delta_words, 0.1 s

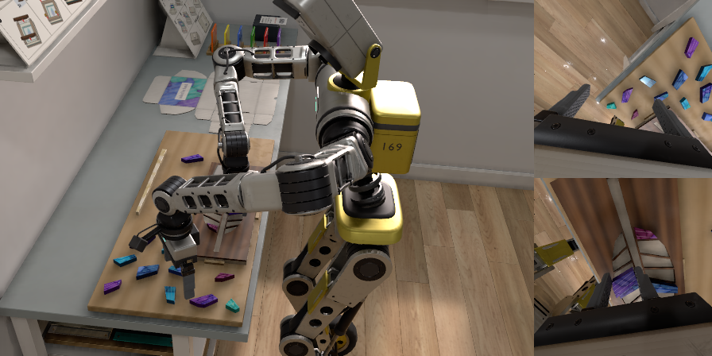R -49 1026 1224, 0 100 0, -98 0 21, 41. L -154 925 889, 0 100 -1, -45 1 89, 110. Base. Camera 1097, 2 60 80, 100 -3 0

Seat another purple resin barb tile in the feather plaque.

R down 3 ccw 1 close 1 L right 0 B500500500
